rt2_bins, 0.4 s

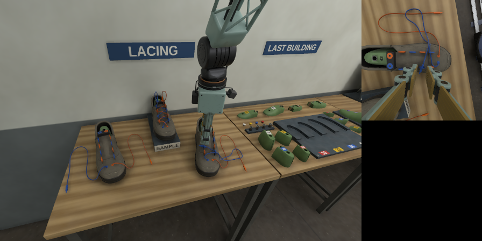R 774 -81 150, 8 -6 -100, -93 36 -9, 24. Camera 305 176 585, 79 -25 -56, -28 -96 3

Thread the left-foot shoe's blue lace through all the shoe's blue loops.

0 134 140 110 131 125 145 220
